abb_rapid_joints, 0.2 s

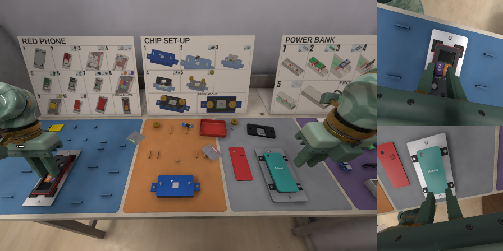R joints 98 73 -81 136 -125 116 23, 360 -289 114, 0 0 -100, 2 -100 0, 21. L joints 94 77 -93 111 138 -121 77, 364 399 45, -34 0 -94, -1 100 0, 23. Torso joints 270. Base. Head 0 48. Camera 173 0 452, 67 0 -74, 0 -100 0
T_ROB_R: MoveAbsJ [97.8,73.2,-81.3,136.0,-124.8,116.0,23.3], vmax, fine, tool0;
T_ROB_R: g_MoveTo 20.9;
T_ROB_L: MoveAbsJ [93.9,76.8,-93.0,111.4,138.0,-121.2,77.2], vmax, fine, tool0;
T_ROB_L: g_MoveTo 23.3;
Set_torso [270.4];
Set_base [0.0,0.0,0.0];
Set_head [0.1,47.7];

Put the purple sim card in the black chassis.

T_ROB_L: MoveAbsJ [92.3,81.7,-90.2,118.0,128.0,-112.1,73.6], vmax, fine, tool0;
Set_base [0.0,-0.1,0.0];
